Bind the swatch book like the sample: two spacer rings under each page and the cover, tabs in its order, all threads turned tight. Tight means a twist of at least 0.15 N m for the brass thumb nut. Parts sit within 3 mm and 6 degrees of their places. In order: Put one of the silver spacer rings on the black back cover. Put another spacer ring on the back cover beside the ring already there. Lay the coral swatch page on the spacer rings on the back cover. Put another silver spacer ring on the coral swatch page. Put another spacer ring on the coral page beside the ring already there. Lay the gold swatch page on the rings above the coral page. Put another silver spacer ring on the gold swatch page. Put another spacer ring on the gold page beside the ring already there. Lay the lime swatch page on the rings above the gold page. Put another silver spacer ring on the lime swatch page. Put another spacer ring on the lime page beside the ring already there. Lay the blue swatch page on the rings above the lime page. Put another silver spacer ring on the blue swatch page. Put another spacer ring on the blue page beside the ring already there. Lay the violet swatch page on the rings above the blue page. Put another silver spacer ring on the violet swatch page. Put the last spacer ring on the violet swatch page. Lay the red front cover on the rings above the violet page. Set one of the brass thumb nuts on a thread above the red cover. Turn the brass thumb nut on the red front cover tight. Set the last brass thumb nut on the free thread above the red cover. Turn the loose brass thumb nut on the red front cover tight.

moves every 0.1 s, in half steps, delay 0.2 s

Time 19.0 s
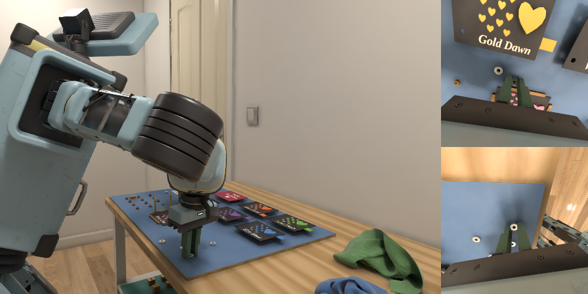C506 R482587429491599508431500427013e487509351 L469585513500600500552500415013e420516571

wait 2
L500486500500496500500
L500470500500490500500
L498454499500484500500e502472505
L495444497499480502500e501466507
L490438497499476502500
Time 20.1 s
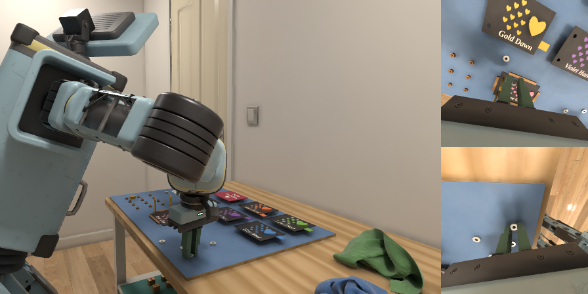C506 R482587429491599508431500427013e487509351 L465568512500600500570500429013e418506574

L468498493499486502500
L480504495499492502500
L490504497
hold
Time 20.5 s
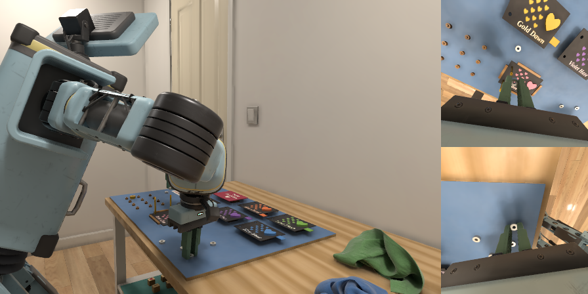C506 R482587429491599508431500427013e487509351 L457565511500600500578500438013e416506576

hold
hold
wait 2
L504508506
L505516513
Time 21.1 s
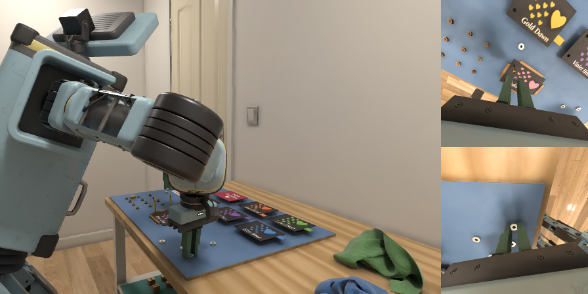C506 R482587429491599508431500427013e487509351 L457565510500600500579500438013e416506576

L505520513
L503518508
L501514503
L500512500
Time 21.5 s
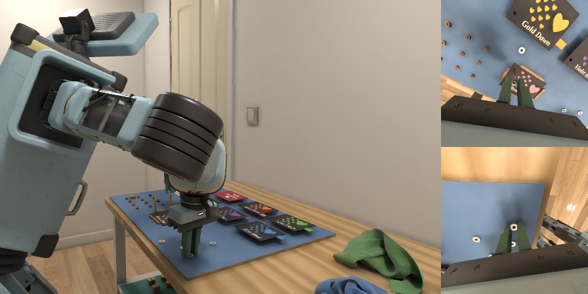C506 R482587429491599508431500427013e487509351 L458569513500600500579500438013e415508577

L500510500
L500508500
L500506500
hold
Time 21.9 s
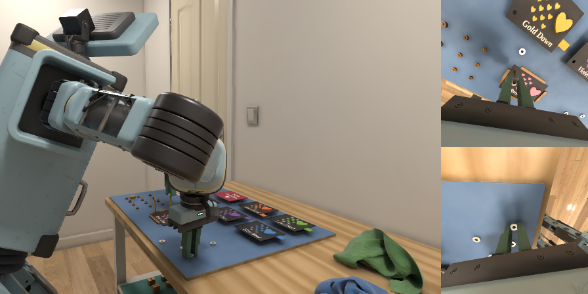C506 R482587429491599508431500427013e487509351 L458571513500600500579500438013e415509577

hold
hold
L500510500
L500522500
L500536500e502512496
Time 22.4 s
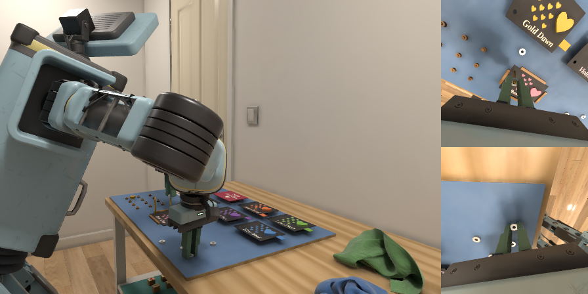C506 R482587429491599508431500427013e487509351 L458572513500600500579500438013e415510577

L500542500
L498540499
L497536501
L500524500
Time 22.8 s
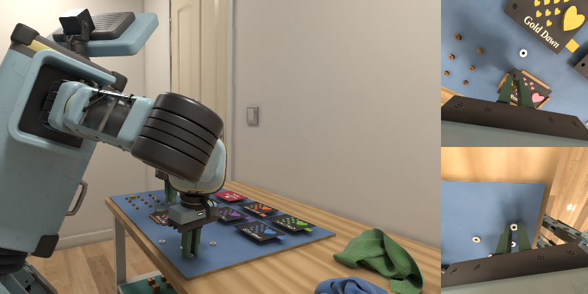C506 R482587429491599508431500427013e487509351 L458580513500600500579500438013e415514576

L500514500502500501515
hold
L499502502
hold
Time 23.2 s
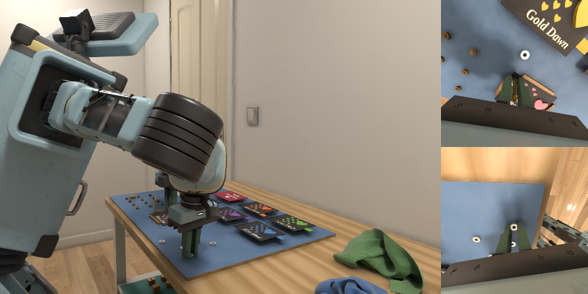C506 R482587429491599508431500427013e487509351 L457584513499600500579501438025e415516575

hold
hold
R496488507 L504486502499494497500
R490476520500504500500 L504466502499488497500
R480474541501506498500 L502442501500484500500
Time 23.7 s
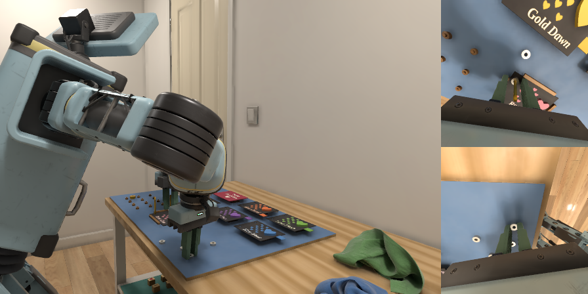C506 R482587430491599508431500428013e488509351 L458583513500600500580500439028e415515576

R472476562500506500500e546510561 L500428504500480500500
R465478576500506500500 L496428527500478500500
R460480585500508500500 L489438550499476502500
R458482589500508500500 L482462572499476502500
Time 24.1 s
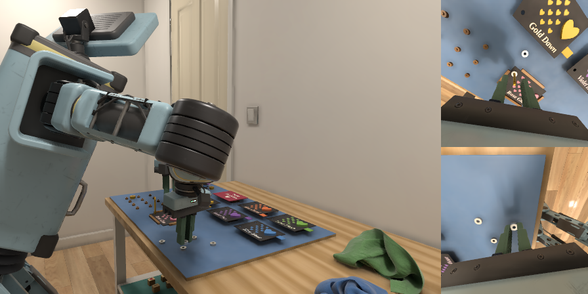C506 R476581442492599509428500431013e496511363 L457569515500600500587500451028e413508579

R458482589500508500500 L478486585500476500500e436482544
R459482587502508501500 L476508589500476500500
R459482587502508501500e526510613 L476518589500476500500
R457482586500508500500 L476524589502476501500
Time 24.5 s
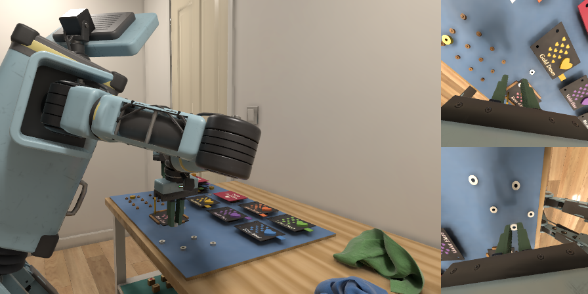C506 R467577461492599509424500435013e506516387 L453565532500600500595500468028e399505588

R457482586500508500500 L478524590502476501500
R459482587502508501500 L478524590500476500500
R460482585502506501500 L479524588500476500500
R460482585500506500500 L477524587502476501500e441498515
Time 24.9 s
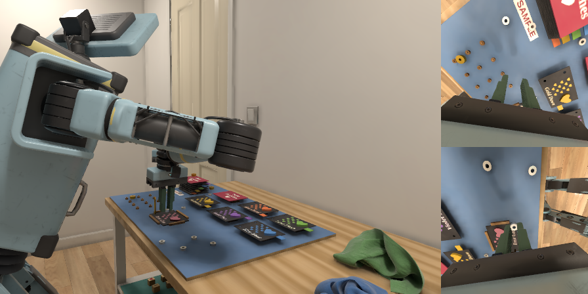C506 R458573480493599510420500440013e508518413 L448570552500600500599500487028e384507594

R460482585500508500500 L477526587502476501500
R461484579502508501500 L480530577501478498500
R465486570502506501500e474494574 L482536563501480498500
R477488551500506500500e479490556 L489534541502482501500
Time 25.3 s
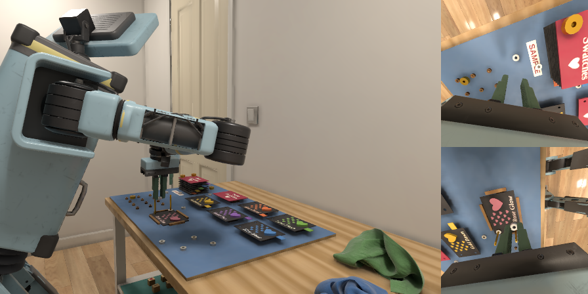C506 R449569499493599510417500445013e503518435 L444576570500600500600500505028e372508597

R485492535e486492538 L497530521502486501500
R490496520502502501500 L499522506
R496498509 L499510502500498500500
L500502500
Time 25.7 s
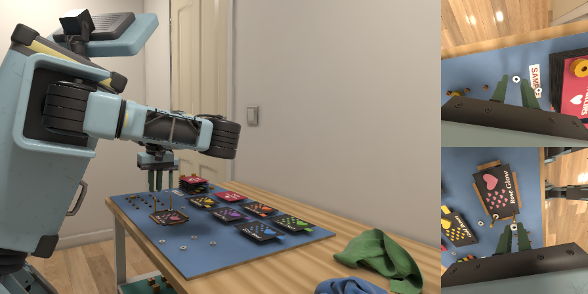C506 R445567507493599510415500447013e500517444 L443582576500600500599500515028e370510597

hold
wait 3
R500516496 L504510496
R502528492 L509518495500500500493
R503526495 L506514496
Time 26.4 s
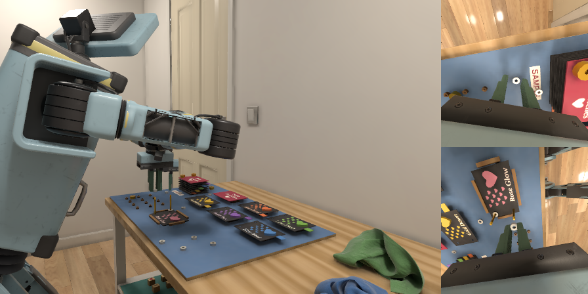C506 R445568508493599511415500448013e500517444 L443583576500600500599500515028e370511597

R501516498 L502506501500500500478
R500512500
R500514500 L499502502
R502520501
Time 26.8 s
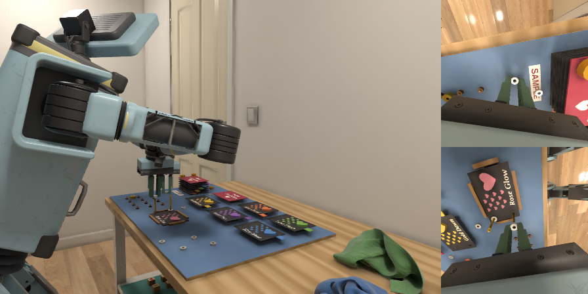C506 R445573507493599511415500447013e500520442 L444585576500600500599500515014e372512596

R500526500
R500532500
R500538500
R500536500
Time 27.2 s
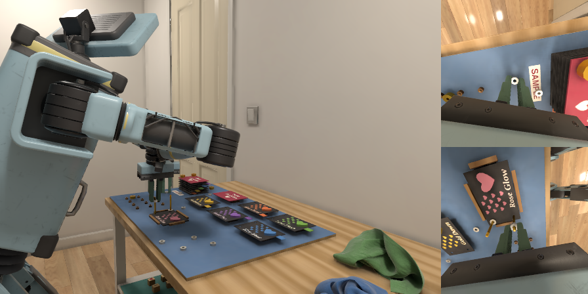C506 R445578507493599511415500448013e499523442 L444585576500600500599500515014e372512596

R500532500
R500522500
R502512501500500500515
hold
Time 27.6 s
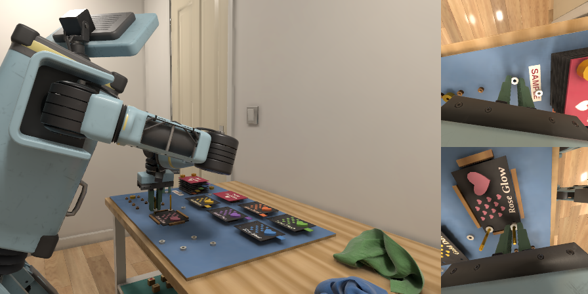C506 R445585507493599511415500447013e498527441 L444585576500600500599500515014e372512596

R500502500
hold
hold
hold
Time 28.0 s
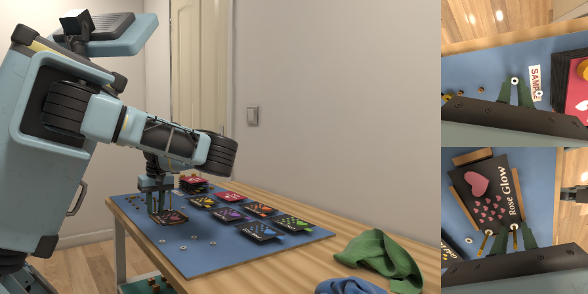C506 R445586507493599511415500447028e498527441 L444585576500600500599500515014e372512596

R500484500498500499500
R500464500
R501440503498500499500
R507424504498500499500e508452511
R530424506496500498500e513446500
